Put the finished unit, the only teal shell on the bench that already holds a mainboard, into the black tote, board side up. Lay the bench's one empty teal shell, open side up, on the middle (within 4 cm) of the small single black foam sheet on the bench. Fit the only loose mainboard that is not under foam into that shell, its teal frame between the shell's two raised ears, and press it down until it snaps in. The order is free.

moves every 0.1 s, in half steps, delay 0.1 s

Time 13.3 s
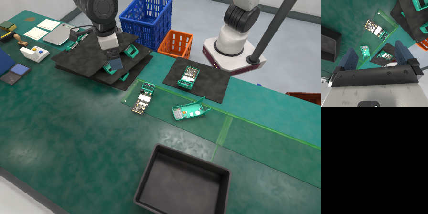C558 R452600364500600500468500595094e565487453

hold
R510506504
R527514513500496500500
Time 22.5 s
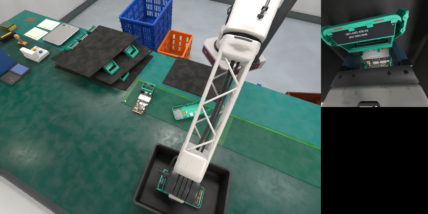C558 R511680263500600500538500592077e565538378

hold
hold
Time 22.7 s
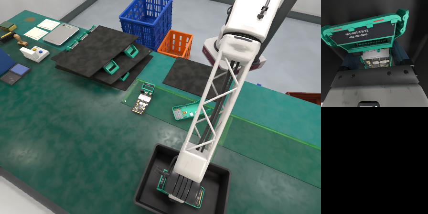C558 R511680263500600500538500592089e565538377

hold
hold
R500478500
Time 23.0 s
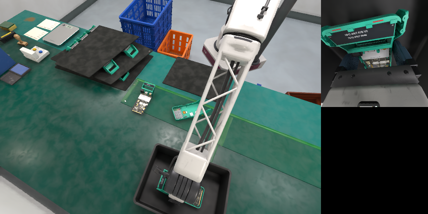C558 R511680263500600500538500592088e565538378

R500450500
R500418498
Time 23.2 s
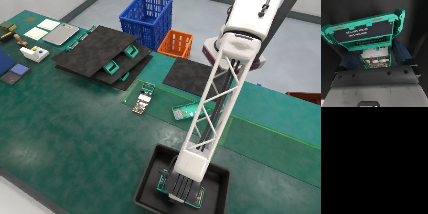C558 R511675263500600500538500592088e565536379

R502404504
R505396520500496500500
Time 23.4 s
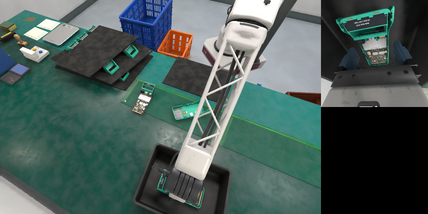C558 R511665263500600500538500592088e567531383

R510406544500492500506
R517430573500486500500e523422565
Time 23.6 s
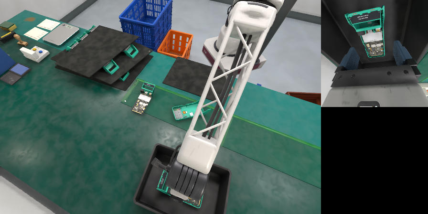C558 R512655267500600500535500594088e569524388

R524456595500482500500
R526480607502478498500
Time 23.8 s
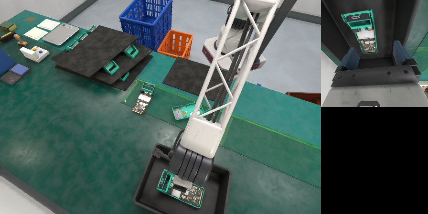C558 R514650277499600499529501596094e572515396

R526492611502478498500
R526504613502478500500
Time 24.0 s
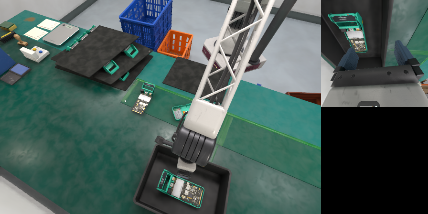C558 R517649289500600500521500598094e574509404

R526508611500478500500
R526514611500478500500
